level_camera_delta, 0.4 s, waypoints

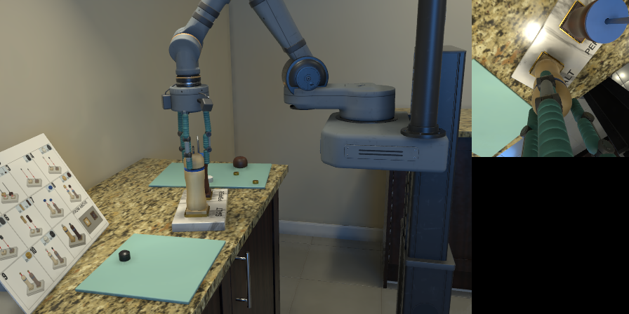R -126 335 1181, 0 100 -1, 24 1 97, 54. Base. Camera 512, -1 27 96, 100 4 0

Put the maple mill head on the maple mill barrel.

R500501500500500500513 B500500500
